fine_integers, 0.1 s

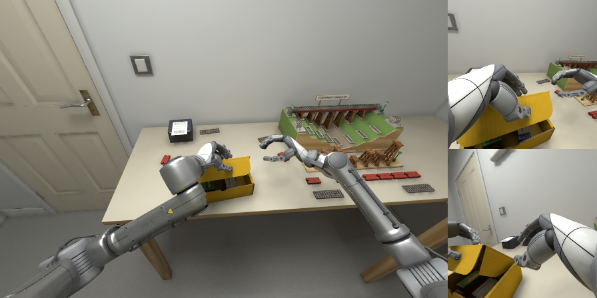R 667 -175 996, 11 89 -45, 85 15 51, 32, tips 15 27 134, 25 75 135, 7 75 135, -11 75 131. L 599 -30 1016, 25 -64 -73, -97 -15 -20, 32, tips 15 -26 134, 24 -72 135, 7 -76 135, -11 -81 131. Base. Camera 139 -3 1479, 75 -2 -66, -2 -100 0
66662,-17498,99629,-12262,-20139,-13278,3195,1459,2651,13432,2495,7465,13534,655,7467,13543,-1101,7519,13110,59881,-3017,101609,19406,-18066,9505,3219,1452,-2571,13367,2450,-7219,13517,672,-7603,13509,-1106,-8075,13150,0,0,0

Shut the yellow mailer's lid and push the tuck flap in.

66681,-17487,99616,-12264,-20135,-13276,3187,1448,2682,13427,2492,7462,13536,680,7397,13533,-1104,7512,13113,59842,-3056,100842,19447,-18354,9990,1719,1447,-3235,13259,2452,-7302,13518,652,-7307,13435,-1167,-7973,13140,-5,1,0
